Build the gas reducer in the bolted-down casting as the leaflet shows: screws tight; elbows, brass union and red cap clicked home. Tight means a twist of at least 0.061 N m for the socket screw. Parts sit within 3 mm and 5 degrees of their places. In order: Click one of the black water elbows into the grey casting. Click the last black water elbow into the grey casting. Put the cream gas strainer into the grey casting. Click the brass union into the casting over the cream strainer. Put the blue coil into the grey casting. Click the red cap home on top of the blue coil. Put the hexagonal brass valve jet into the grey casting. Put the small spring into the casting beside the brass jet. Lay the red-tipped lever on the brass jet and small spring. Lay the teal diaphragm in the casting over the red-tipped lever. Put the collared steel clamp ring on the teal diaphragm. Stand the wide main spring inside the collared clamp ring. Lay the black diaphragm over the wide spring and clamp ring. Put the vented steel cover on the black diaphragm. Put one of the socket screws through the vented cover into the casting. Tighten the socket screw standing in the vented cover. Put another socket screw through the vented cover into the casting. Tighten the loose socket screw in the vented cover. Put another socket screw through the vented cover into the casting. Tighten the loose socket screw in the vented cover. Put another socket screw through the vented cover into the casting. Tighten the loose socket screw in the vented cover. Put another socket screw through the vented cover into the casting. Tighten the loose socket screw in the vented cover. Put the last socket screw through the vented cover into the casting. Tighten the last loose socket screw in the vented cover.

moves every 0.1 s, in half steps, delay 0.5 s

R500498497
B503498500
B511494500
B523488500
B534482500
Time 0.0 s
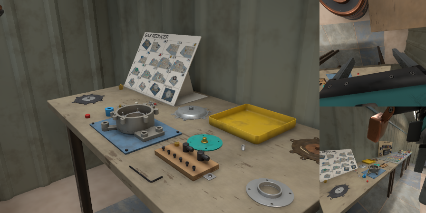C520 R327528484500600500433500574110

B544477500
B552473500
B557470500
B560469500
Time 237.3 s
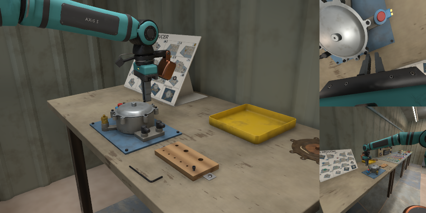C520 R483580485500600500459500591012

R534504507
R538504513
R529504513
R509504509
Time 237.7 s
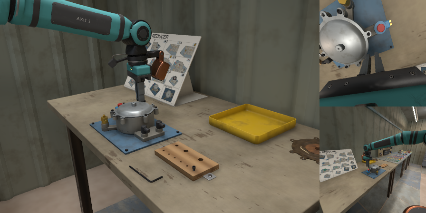C520 R478580484500600500459500591012

R486504498
R469504490
R469504482
R484502482
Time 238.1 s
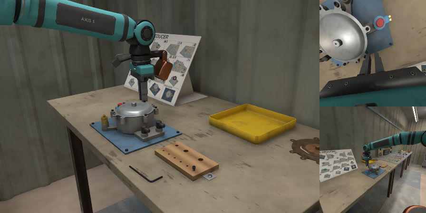C520 R481580485500600500459500591012

R506504492
R522504499
R534504507
R538504513
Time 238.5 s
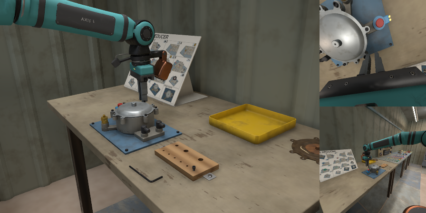C520 R479580485500600500459500591012

R529504513
R509504509
R486504498
R469504490
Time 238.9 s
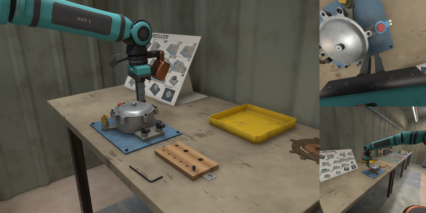C520 R478580484500600500458500591012

R471502482
R484502482
R507504490
R522506499
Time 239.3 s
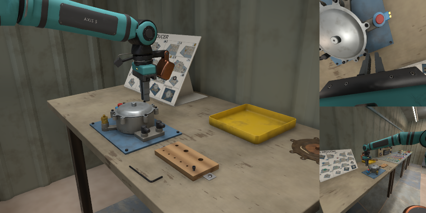C520 R482580486500600500459500591012

R534506507
R541506512
R535506509
hold
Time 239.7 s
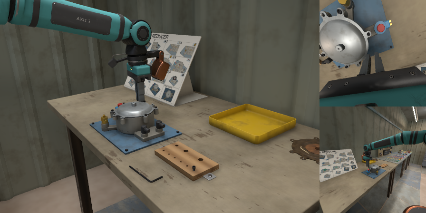C520 R478580484500600500459500591012

R513504499
hold
hold
hold
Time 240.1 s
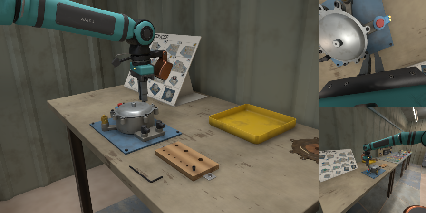C520 R481580485500600500459500591012

hold
hold
R497504503
R489504504
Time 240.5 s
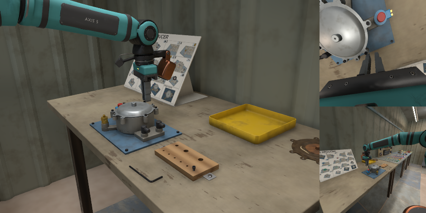C520 R483580485500600500459500591012

R474504499
R465504491
R471502482
R484502482
R507504490
